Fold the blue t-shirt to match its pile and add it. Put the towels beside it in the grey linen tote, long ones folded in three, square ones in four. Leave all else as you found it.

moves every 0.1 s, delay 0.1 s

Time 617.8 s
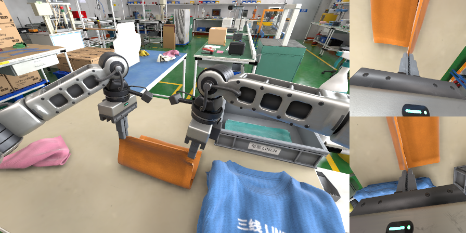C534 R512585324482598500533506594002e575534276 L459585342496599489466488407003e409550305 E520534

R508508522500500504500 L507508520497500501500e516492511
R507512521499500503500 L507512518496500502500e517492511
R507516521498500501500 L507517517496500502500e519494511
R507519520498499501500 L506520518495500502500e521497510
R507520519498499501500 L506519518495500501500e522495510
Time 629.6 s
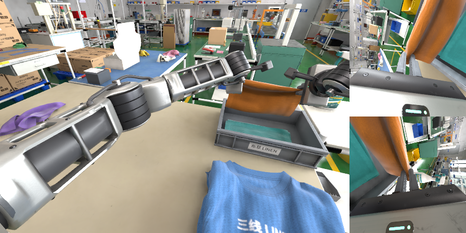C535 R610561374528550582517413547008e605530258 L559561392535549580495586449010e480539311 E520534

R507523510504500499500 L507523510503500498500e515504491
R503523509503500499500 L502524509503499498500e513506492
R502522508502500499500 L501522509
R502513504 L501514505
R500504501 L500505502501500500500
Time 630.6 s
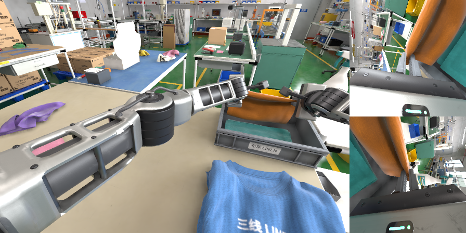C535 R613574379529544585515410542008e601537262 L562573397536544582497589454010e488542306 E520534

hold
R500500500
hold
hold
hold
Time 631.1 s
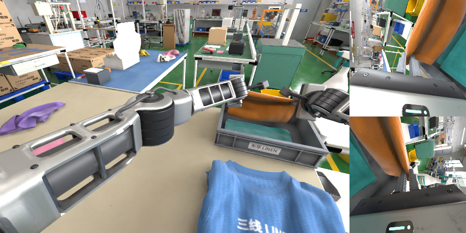C534 R613574379529544585515410542008e601537262 L562573397536544582497589454010e488542306 E520534

hold
hold
hold
hold
hold
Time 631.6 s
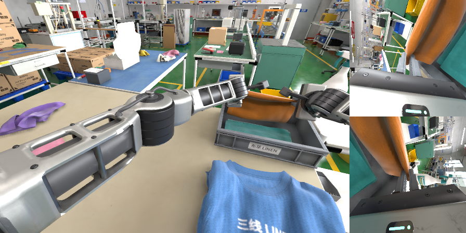C534 R613574379529544585515410542008e601537262 L562573398536544582497589454010e488542306 E520534

hold
hold
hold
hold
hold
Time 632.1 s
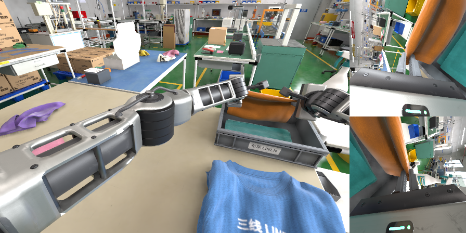C534 R613574379529544585515410542008e601537262 L562573398536544582497589454010e488542306 E520534

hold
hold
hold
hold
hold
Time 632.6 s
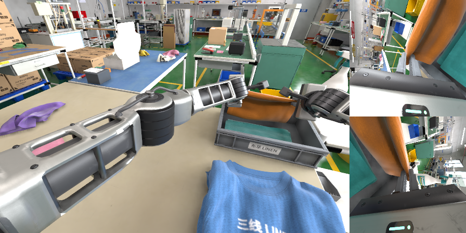C534 R613574379529544585515410542008e601537262 L562573397536544582497589454010e488542306 E520534

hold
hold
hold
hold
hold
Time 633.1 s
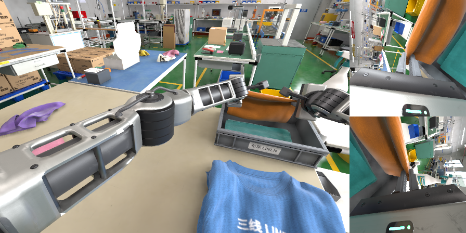C534 R613574379529544585515410542008e601537262 L562573397536544582497589454010e488542306 E520534

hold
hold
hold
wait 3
R501506501 L501506501
R501512502 L501512501
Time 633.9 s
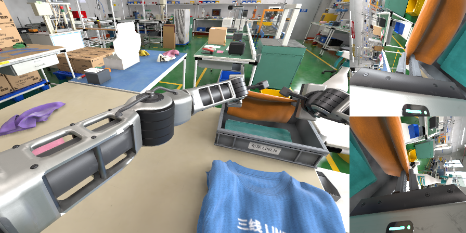C534 R613574380529544585515410542008e601538262 L562573398536544582497589454010e489542305 E520534

R502515502 L502515502501500499500
R501514501 L501513502
R499511496498501501500 L500511497497500501500
R497510491494501502500e503494497 L497510491493500502500
R496508488491500503500e504488498 L495508488492501503500
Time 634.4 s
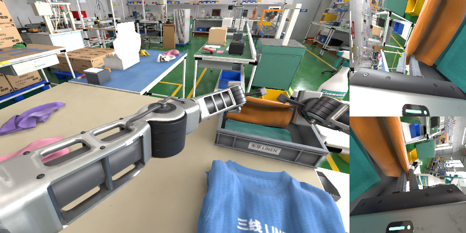C535 R613581379529547584516411544008e600540262 L563580397536546581497587452010e491545303 E520534

R495508487490500503500 L493508488491502503500
R495510486489500504500 L495509486489502504500
R495511485488500504500 L495510485488502505500
R495510485487500504500 L494511484487502505500
R494511484487500505500 L494511484487502504500
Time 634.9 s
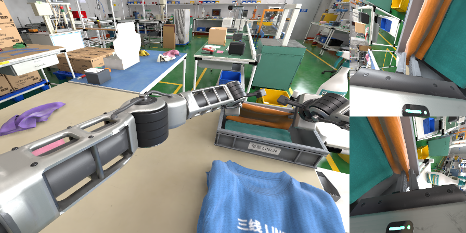C534 R611586372526564573521423560008e602536261 L560585390534563570489577437010e484544308 E520534

R494512484487500505500 L494512484487502504500
R495513484487500504500 L494513485487502505500
R495513485487500504500 L494514485487502505500
R495513485487500505500 L495513484487502504500
R495511485489500504500 L495511485489501504500
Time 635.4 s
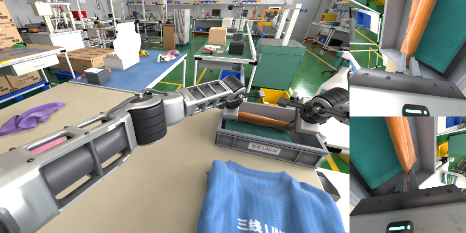C534 R608592364519581556527441576008e601536262 L557592381531580552481558421010e484544308 E520534

R495509486492500503500 L495509486492501503500
R496508486493500502500 L495508487493501503500
R496508487493500502500 L495507488493501502500
R497505492 L497504492496501502500
R499502497498500501500
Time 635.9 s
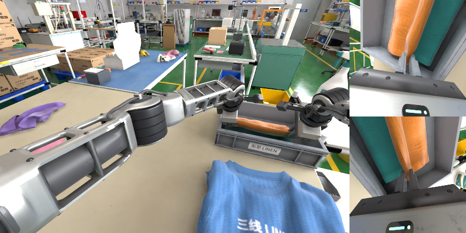C534 R605597356515589544530454584008e601536261 L555596375528588539477546414010e483545308 E520534

hold
hold
R500500499500500500516 L499501499500500500514
R500501499
hold
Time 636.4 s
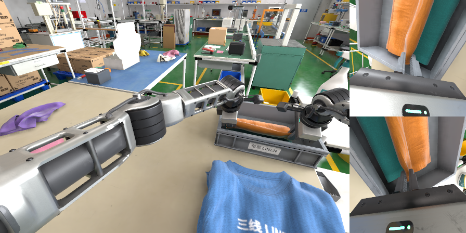C534 R605597356515589543530455584023e602536261 L554597374527588539477545414024e482545308 E520534

R499499499 L500499499
R498489495 L499489495
R497479490501500499500 L497479490
R496473488 L496473488501499499500
R496474488501500500500 L495474488
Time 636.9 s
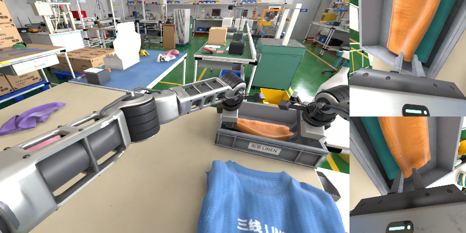C534 R604592353515589544529454584024e606532257 L554591371528588539477546414024e476543312 E520534

R496475491 L495476490501500500500
R496476492 L496476492
R496476493500500500500 L497476493
R496476493501500500500 L496476493
R496477493 L496477493500500500500
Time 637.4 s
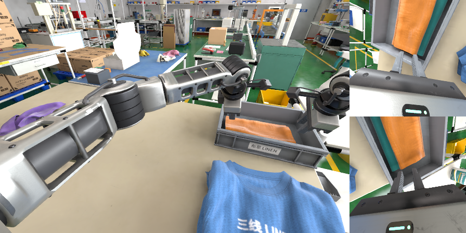C534 R602579348515588545529453583024e609525253 L551578366528587541477547415024e470537314 E520534

R496479493 L496479493
R497486496 L498487496
L499495498500500500500
hold
hold
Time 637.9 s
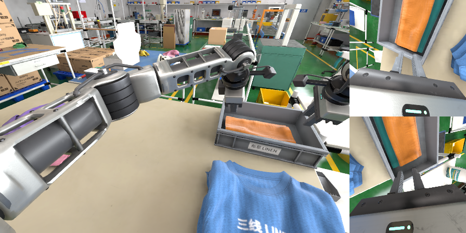C534 R601571346515588545529452583024e610523251 L550571364528587541477547415024e468535315 E520534

L478496502500501503503
L456492503499503507504
L444490505499503509500
L445491503498503510500
L446491503498503510500
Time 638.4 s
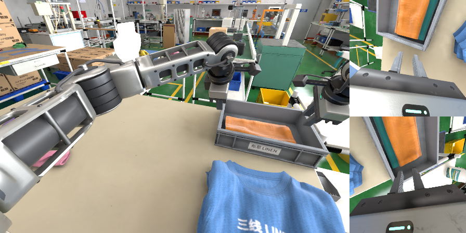C534 R601571346515588545529452583024e610523251 L533567365521589539470544415028e454532318 E520534

L446491503498503509500
L445496503497504507500
L446502503496504505503
L446506502496504503500
L447506502496504503500
